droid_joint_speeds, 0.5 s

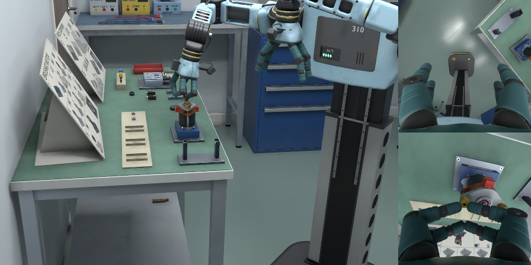R joints 64 93 -66 125 -104 81 157, 405 -406 110, 21 -14 -97, 55 84 0, 6, tips 18 -11 107, 19 11 107, -19 6 108, -19 -6 108. L joints 107 6 -80 83 -74 103 -9, 407 -51 273, 0 0 -100, 0 -100 0, 112, tips 19 66 131, 19 -66 131, -19 -66 131, -19 66 131. Torso joints 746. Base. Camera 1591 556 657, -74 -55 -40, -60 80 2

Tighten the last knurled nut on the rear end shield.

[0.02, 0.03, 0.03, 0.02, 0.06, 0.00, -0.14, 0.86, 0.000, -0.013, -0.001, 0.000, 0.018, 0.002, 0.000, 0.015, 0.003, 0.000, -0.014, 0.004, 0.00, 0.01, 0.00, 0.02, 0.00, 0.00, 0.01, 0.00, 0.000, 0.000, 0.000, 0.000, 0.000, 0.000, 0.000, 0.000, 0.000, 0.000, 0.000, 0.000, 0.000, 0.000, 0.000, 0.000]
